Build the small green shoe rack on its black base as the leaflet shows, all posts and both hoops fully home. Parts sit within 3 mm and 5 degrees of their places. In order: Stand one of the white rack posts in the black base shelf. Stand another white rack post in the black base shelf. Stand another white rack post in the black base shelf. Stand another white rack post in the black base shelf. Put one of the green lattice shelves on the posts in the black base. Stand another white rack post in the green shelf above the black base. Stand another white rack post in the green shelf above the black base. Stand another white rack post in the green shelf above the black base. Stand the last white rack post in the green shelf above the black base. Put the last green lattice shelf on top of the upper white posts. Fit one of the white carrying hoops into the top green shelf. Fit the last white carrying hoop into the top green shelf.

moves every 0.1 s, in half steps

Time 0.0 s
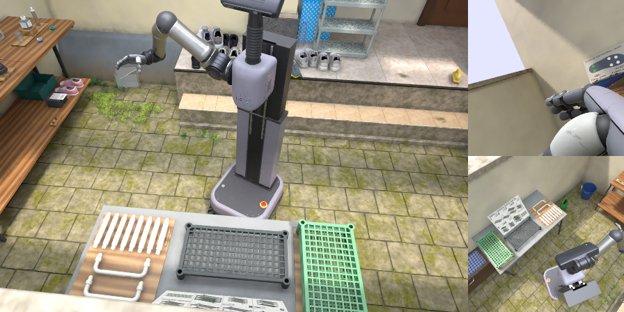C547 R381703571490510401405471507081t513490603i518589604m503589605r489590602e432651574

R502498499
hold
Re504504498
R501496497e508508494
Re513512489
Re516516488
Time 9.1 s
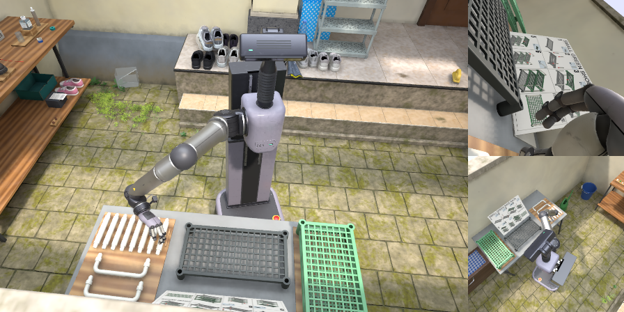C547 R432775394513580442573453451033t512517604i520562605m505562605r492534555e461700432

R516512504495474538500
R514510504495474538500
R512508504493474536500
R512508504493474536500
R510506504493474536500
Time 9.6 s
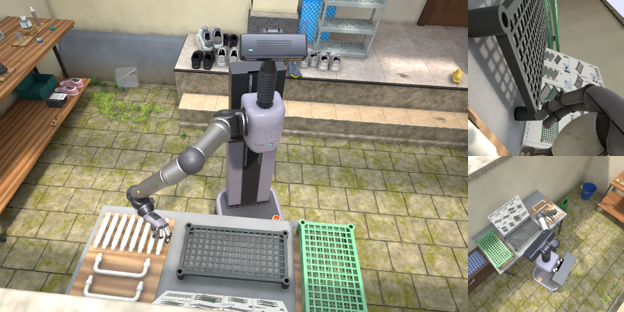C547 R435778395502579439592475470033t512517604i520562605m505562605r492534555e468701428

R508504504493474536500
R506502504493472536500
R504500502495474534500
R504500502495482524500
R504498502498492512500
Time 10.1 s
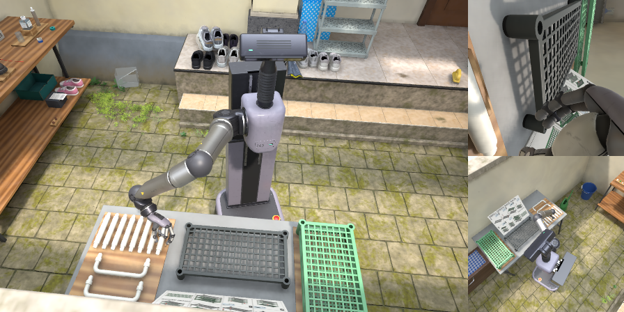C547 R436779395494576435599498489033t512517604i520562605m505562605r492534555e474701426

R502498502
hold
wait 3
R504496502
hold
hold
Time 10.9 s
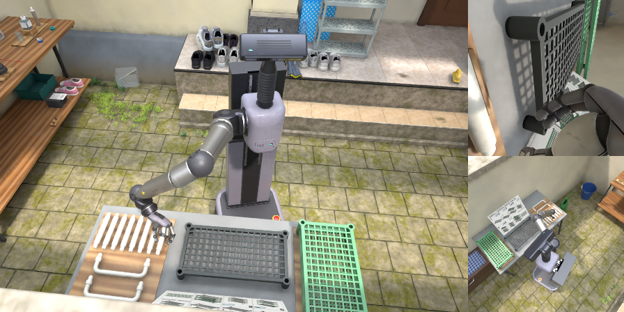C547 R436779395494576435599500490033t512517604i520562605m505562605r492534555e475701425

hold
hold
R484516502504500500500t500503500i500499500m500499500
R468532503508500500500t501509499i500496499m500496499r500500499
R464542505508500500500t500503500i500498500m500498500r500499500
R472542505t501508498i500495499m500495499r500500498
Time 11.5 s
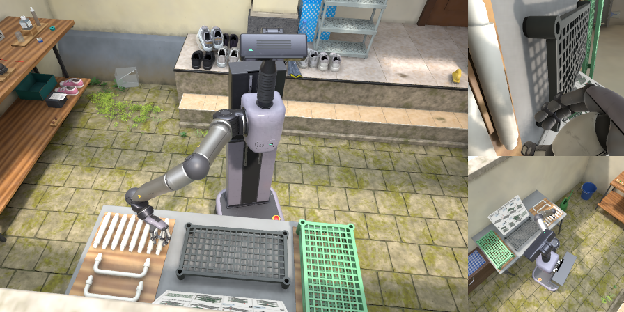C547 R432783395494578438600500490025t513522604i520559605m505560605r492534555e471705426

R488538504t500496500i500501500m500500501r500500501
R500534502
R508530502r500500501
R510526500502500500500t500498501m500501500
R508516500
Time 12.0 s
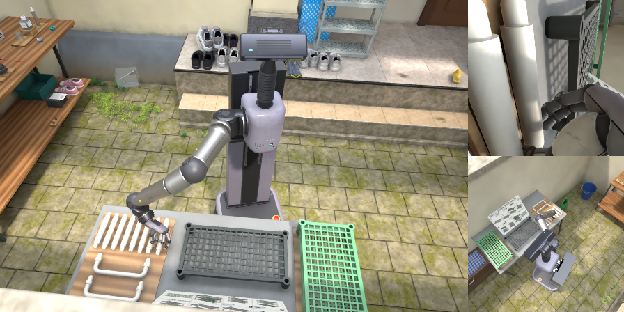C547 R431792396494578438599500490028t513519604i519559605m505560606r492534555e468711426

hold
Ri501501501
hold
Ri502502501
Rt500505500i501498501m500495500
Rt500506500i501496500
Ri501496500m500495500
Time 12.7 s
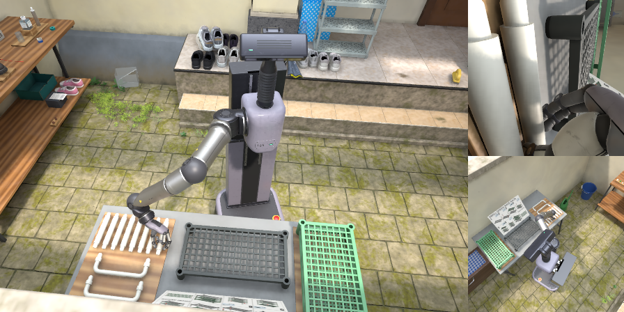C547 R431792396494579438599500490022t513522605i519557606m505556606r492534555e468711426

Rt500505500i501494500m500494500
Rt499500500m500499500
Ri501494500
Rt500500499i501492499
Rt500505499i500496499m500497499
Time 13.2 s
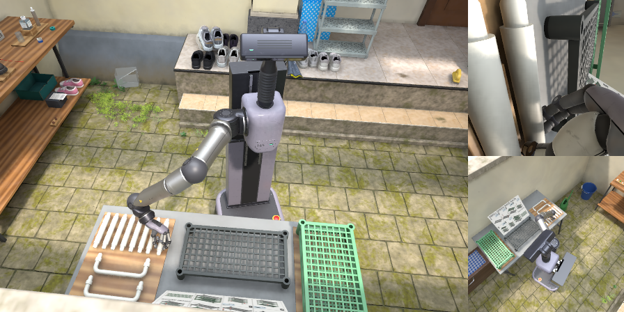C547 R432791395494578438600499490019t512523605i520554606m505555606r492534555e469711426

Rt501509498i500495498m500495498r500500499
Rt502514497i499494498m500494498r500500497
R498500504i500492498m500494498
R498484504
R500464502500502500500r500500498
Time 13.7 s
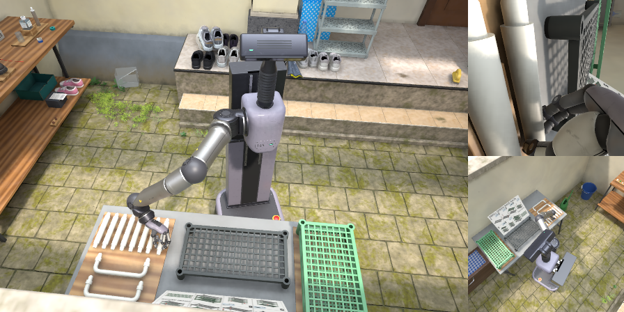C547 R431791396494579439599500490016t513525605i520554606m506553605r492534553e469711426

R504446500498506490500i499492497r500500498
R510440498499512480500t501509498i499494498m499496499r500500498
R518446497499518470500r500500498
R526454493501522464500r500500498
R540462489501524462500m500496498r500501498
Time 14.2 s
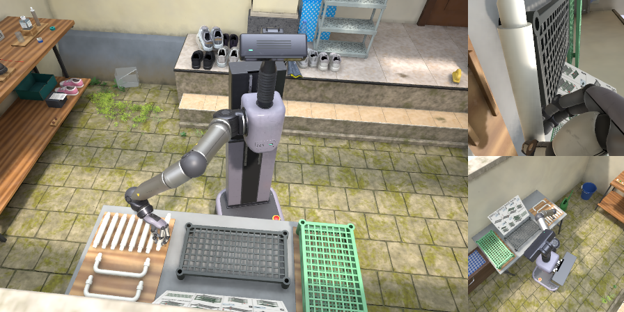C547 R434780395500579439597484480016t513524605i521553606m505553606r492534550e468703427

R555466484503524462500
R569472480503524462500
R579478476505522462500
R591482473507522462500t501510497r500501499
R599486471509522464500t501511497
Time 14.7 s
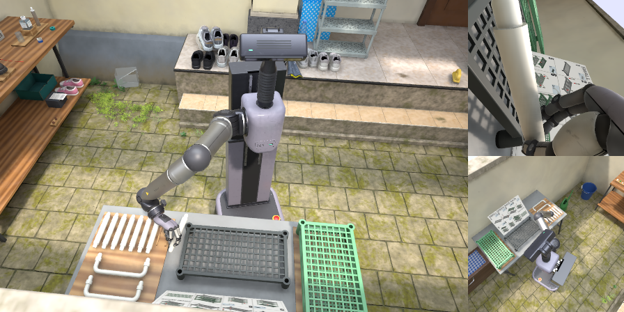C547 R449775390512579440583459462016t513524605i521553606m506553605r492535548e473695428

R609486467511524464500
R615486465513522464500t502511497i498494498r500501499
R621486466515522464500t502513496i498493498m500495498
R623486466517520466500
R625484466519520467500
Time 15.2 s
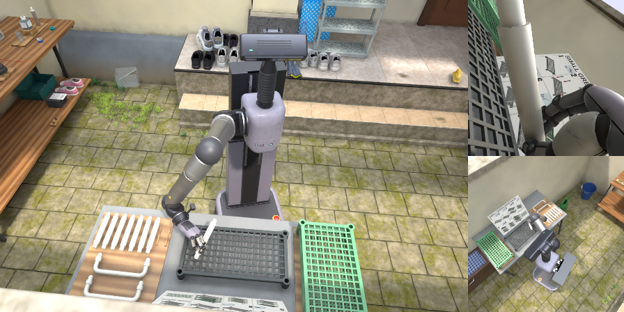C547 R475772383524580445561444444016t513525605i520553606m506553605r492536547e484687428

R625482464519518469500
R625480464521518469500
R623478464521518469500
R623476466523518469500
R623476466525516469500
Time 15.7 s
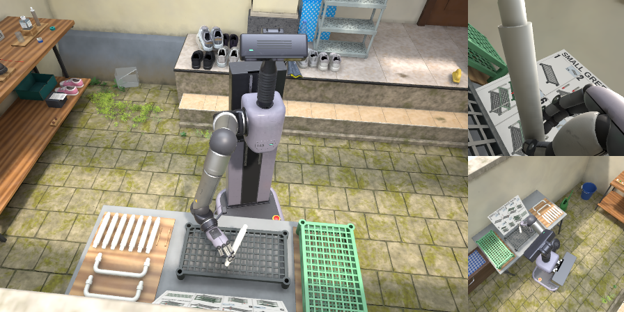C547 R502768374536581454537442428016t513525605i520553606m506553605r492537547e495679431

R621474466527514471500
R617472466527514471500
R611472469529514471500e536482515
R605472471529512469500e528486513
R597476473531510471500
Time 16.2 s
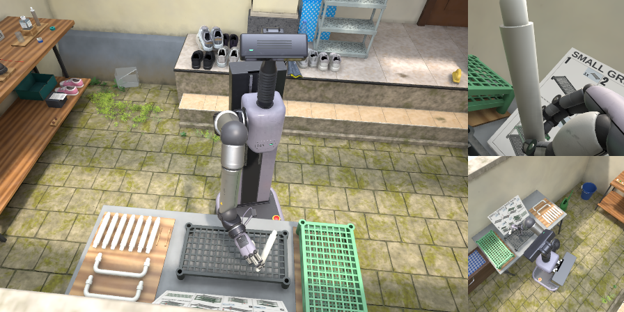C547 R528763367551580467516454413016t513525605i520553606m506553605r492537547e503674434

R587478475531510471500
R575480476533510471500
R567484480533508471500
R555492484535506473500
R544498487535506473500
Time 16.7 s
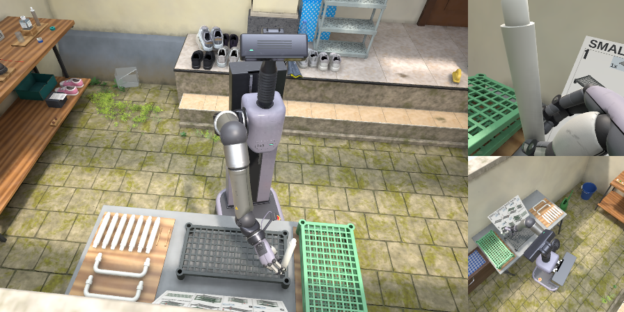C547 R546759362566573483502475403016t513525605i520553606m506553605r492537547e501675434

R532506489535506473500
R522514493533504475500
R512524494527504481500t501509498i499494498m499496499
R504530498518502487500
R502524500
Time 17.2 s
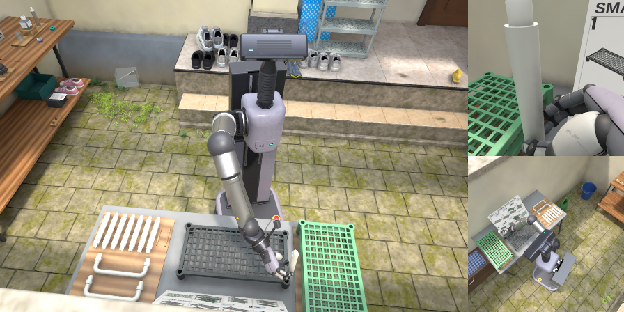C547 R551763361578563496496499400016t513524605i520553606m505553605r492537547e492683429

hold
hold
hold
R502520502500502502500
R502540502502502506500
